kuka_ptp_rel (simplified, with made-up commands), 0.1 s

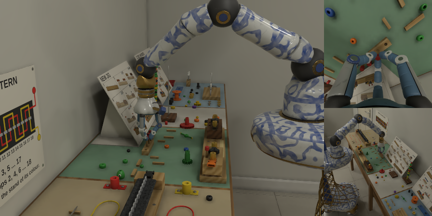R joints -20 54 -31 85 33 50 -40, 594 4 58, 0 0 -100, 95 32 0, 7, tips 0 -12 146, 10 6 146, -10 6 146. Torso joints 566. Base. Camera 349 1173 503, 15 -95 -27, -99 -16 -1

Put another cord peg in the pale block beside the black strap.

GRIP(0.0)
